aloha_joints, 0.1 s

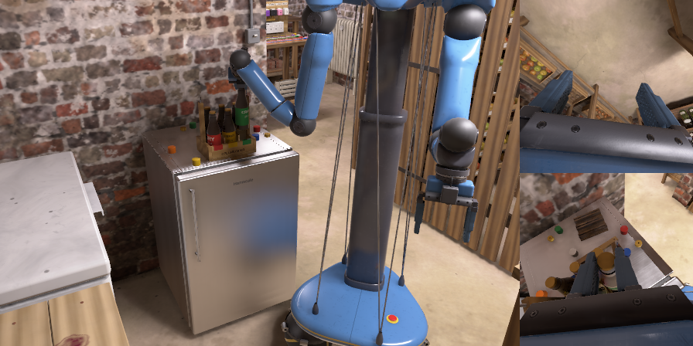R joints 93 1 136 -47 -104 -141, -96 -568 1142, -72 -30 -63, -38 93 0, 27. L joints 0 28 94 0 -109 0, 620 215 1050, 23 0 -97, 0 100 0, 94. Torso joints 770. Base. Camera 1569 129 1626, -84 -31 -44, -34 94 -1
[0.000, 0.483, 1.648, 0.002, -1.902, -0.002, 1.00, 1.622, 0.021, 2.378, -0.813, -1.809, -2.456, 0.28, 0.770, 0.000, 0.000, 0.000]

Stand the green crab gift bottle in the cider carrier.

[0.001, 0.483, 1.647, 0.003, -1.901, -0.003, 1.00, 1.617, 0.015, 2.378, -0.817, -1.804, -2.449, 0.00, 0.771, 0.000, 0.000, 0.000]
